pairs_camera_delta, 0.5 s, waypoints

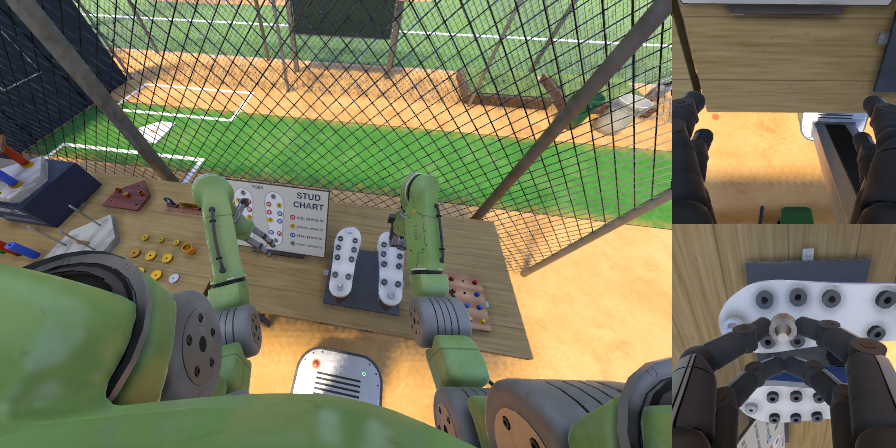R 210 59 774, -1 58 81, -16 80 -57, 17, tips 19 -17 147, 18 16 146, -18 6 143, -18 -7 143. L -281 70 718, 0 57 82, 98 15 -10, 126, tips 18 74 147, 18 -74 147, -18 -74 147, -18 74 147. Base. Camera 918, 0 -56 -83

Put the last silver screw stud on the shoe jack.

R: position x=-111 y=-40 z=+25 rotation rx=-2.3 ry=-24.7 rz=-30.7 grip=-15 thumb thumb_x=+0 thumb_y=+16 thumb_z=-7 index index_x=+0 index_y=-23 index_z=-10 middle middle_x=+0 middle_y=-13 middle_z=-6 ring ring_x=+0 ring_y=+12 ring_z=-6 | L: position x=+0 y=+0 z=+0 rotation rx=+0.1 ry=+0.0 rz=+0.0 | base forward=+0 left=+0 turn_left=+0.0
